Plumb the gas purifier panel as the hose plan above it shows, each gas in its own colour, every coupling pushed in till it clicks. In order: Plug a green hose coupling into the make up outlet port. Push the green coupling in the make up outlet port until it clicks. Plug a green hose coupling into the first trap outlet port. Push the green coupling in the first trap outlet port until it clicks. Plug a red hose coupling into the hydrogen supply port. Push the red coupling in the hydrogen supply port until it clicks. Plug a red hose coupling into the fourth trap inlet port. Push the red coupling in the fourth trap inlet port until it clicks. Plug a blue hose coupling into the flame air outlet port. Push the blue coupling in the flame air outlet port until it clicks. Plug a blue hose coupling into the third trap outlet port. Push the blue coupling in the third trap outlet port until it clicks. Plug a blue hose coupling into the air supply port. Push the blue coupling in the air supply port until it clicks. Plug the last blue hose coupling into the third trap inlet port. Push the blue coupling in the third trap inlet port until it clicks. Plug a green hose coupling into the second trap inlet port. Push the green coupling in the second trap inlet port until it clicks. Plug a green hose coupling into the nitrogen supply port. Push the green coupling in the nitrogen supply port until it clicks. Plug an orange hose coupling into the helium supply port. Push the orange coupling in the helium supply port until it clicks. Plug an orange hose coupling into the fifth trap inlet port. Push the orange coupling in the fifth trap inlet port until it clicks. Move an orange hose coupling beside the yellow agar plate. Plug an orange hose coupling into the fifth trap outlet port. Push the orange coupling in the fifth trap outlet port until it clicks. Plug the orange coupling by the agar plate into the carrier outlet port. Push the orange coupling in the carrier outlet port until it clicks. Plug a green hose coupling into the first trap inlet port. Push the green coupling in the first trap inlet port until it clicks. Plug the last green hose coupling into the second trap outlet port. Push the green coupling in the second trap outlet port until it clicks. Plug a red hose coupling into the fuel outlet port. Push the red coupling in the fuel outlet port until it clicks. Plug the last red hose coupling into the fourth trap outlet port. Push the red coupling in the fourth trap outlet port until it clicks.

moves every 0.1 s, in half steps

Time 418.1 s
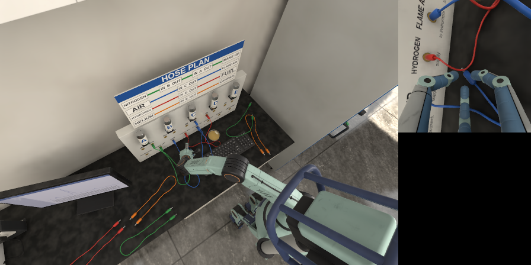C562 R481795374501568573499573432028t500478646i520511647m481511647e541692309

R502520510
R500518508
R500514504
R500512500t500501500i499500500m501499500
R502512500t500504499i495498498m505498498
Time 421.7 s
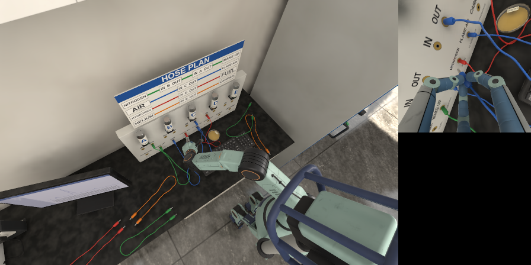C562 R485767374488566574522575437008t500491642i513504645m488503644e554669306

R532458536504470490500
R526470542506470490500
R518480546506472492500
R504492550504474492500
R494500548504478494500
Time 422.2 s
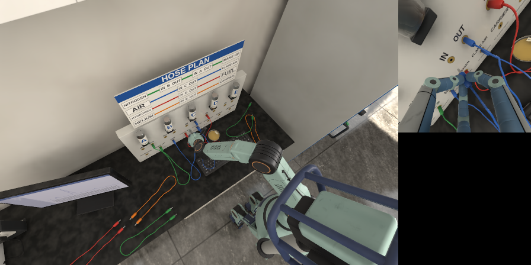C562 R490760387472564572546575451008t500491643i513504645m488503644e564662311

R490506538502488496500
R490506524502496500500
R492504514502498500500t500502499
R496502506
R498500502
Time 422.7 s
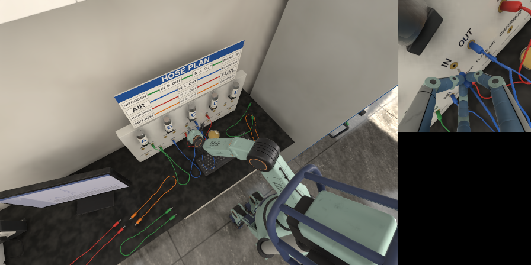C562 R488761392470563572549575454008t500491643i513504645m488503644e563664314

hold
hold
Rm515497492
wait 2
R496500506502496502500t500508495i479492486m521493486
R492500512502492502500t500511493i475490483m525490482
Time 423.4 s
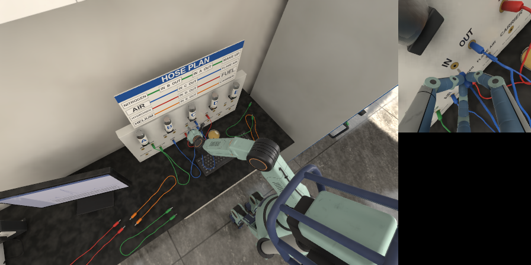C562 R488761392470563572549575455008t500491643i513504645m488503644e563665315

R492500512502494502500t500511493i474490482m525490482
R494500510t500507496m524492483
R496500508t500509495i476491484m523492485
R496500506
R498500504
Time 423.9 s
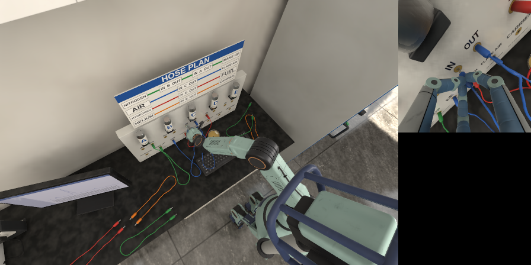C562 R486761395467562571549576457003t500495640i512502644m489501643e563666316

R498500504
hold
hold
Rm523492484
hold
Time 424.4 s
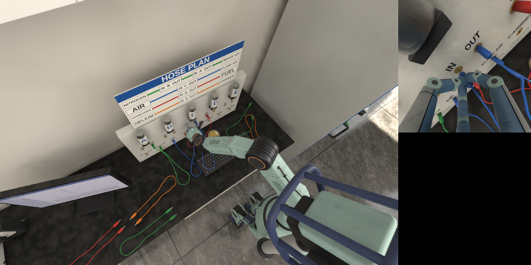C562 R485761396467562571549576457002t500496640i512502644m489501643e562666316

hold
hold
hold
R498500502
R498500504
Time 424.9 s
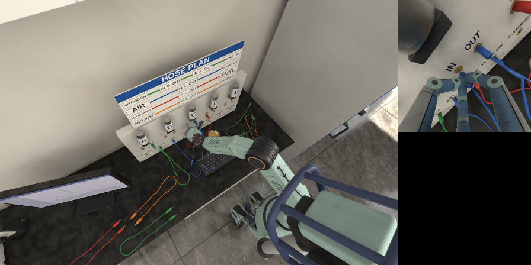C562 R485761396467562571549576457002t500496640i511502644m489501643e562666316

R496500508
R494500510t500507495
R492502512
R492502514
Rt500505497
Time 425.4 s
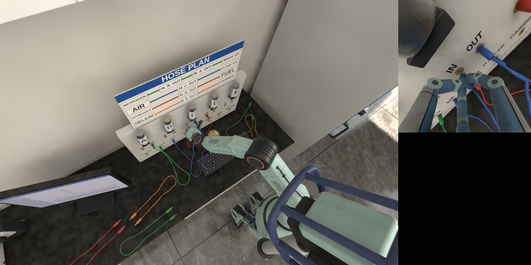C562 R484762397467562571549576457001t500498638i511504644m488500643e562668317

hold
hold
R496500510
R494500510
R494500512
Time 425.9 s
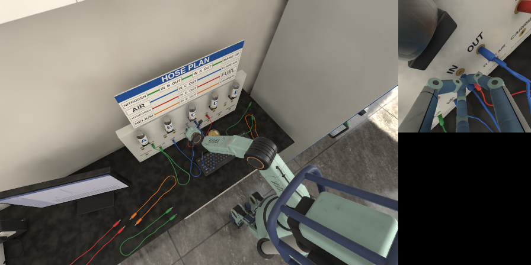C562 R484761397467562571549576457000t500499638i509506644m488498642e562668317

hold
R496502508m523496486
hold
hold
Rt500505498i480487484m524495485
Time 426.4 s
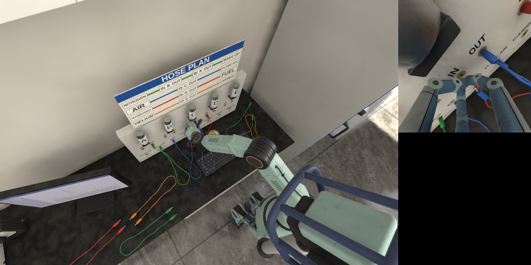C562 R483761399467562571549576457000t500499637i507505643m489497642e561668318

hold
Rt500489509i503500504m501508505
Rt500490509m502508504
Rt500491508i501500503m503507503
Rt500498504i496498501m506502501
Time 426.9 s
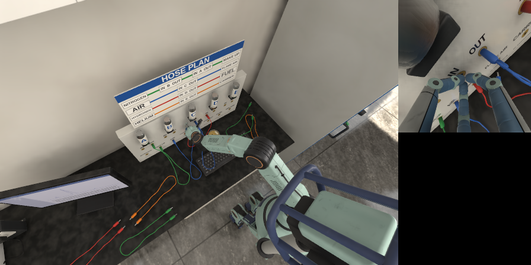C562 R483761399467562571549576457004t500491646i510505647m490504646e561669318

Rt500504501
Rt500505500i495497500m505498500
R498498494500498500500t500490499i508505499m492505499
R494490478498492502500t500487499i511506499m489506499
R488484460494484504500
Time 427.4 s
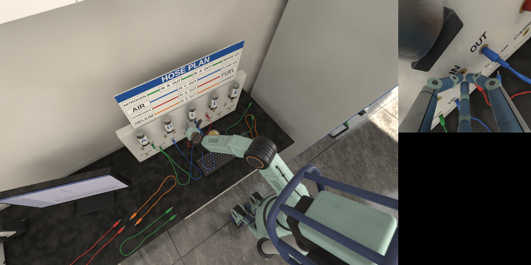C562 R483761397464562570550576458012t500485647i512507647m489507646e562667317

R480484446492478504500t500494500
R476488436490472504500
R476494432488470502500
R480500432484470500500
R484502432484470498500
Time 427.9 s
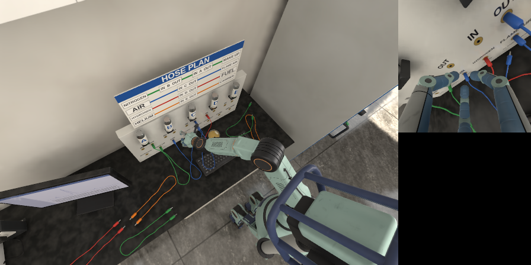C562 R476758379447567553558573464026t500479647i518510647m482510647e566660313

R490504434484468498500
R494508436482470496500
R496512440482472494500
R500514448482472490500
R504518458482474486500
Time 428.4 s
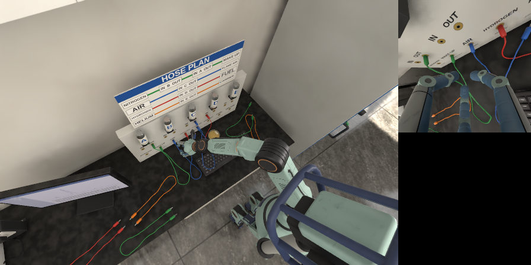C562 R474760363440574529568567470026t500479647i518510647m482510647e569658311

R510522468484476484500
R512524478484478482500
R514528492486480480500
R516532508488482478500
R518534522490486474500
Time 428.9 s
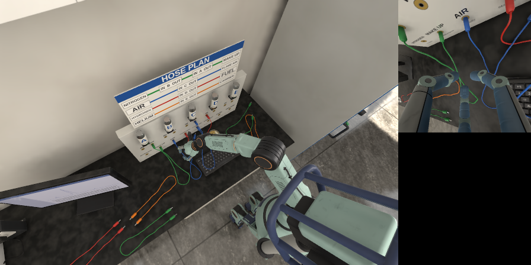C562 R478768356452587504585548479026t500479647i518510647m482510647e566662316

R522538532494490470500
R526540542498492470500
R528542548500494470500
R530542552502496468500
R530542550504498470500
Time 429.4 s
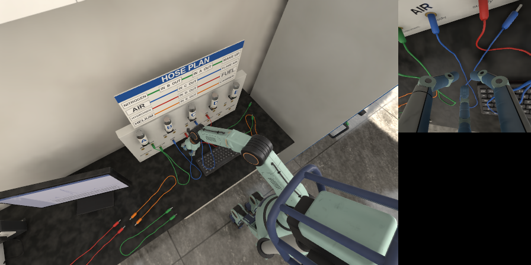C562 R486780368478598499597521485026t500479647i518510647m482510647e560675324

R524542542504500474500
R516538532504502480500
R508530518502500488500
R504522506502500494500
R502512502
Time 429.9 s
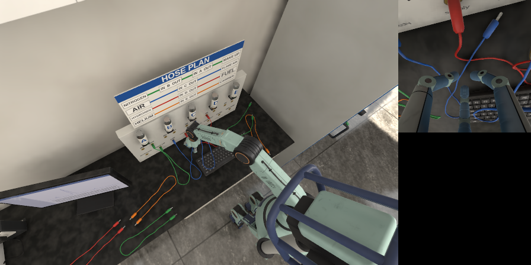C562 R490789375494600501599506485026t500479647i518510647m482510647e555686328

R500506500500500498500
hold
hold
hold
hold
hold
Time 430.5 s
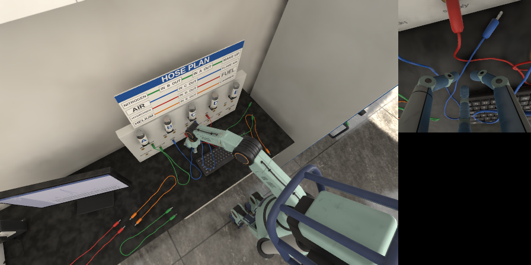C562 R491790375495600501599505485026t500479647i518510647m482510647e555687328

R500518502
R500536502
R500538502
R500528502
R500514500
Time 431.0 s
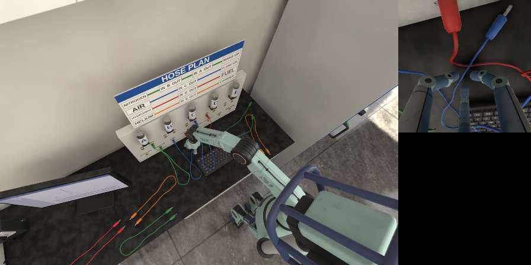C562 R490797376495600501599505485026t500479647i518510647m482510647e554692329

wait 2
R500500500
hold
R500504500
R500508500
R500508500
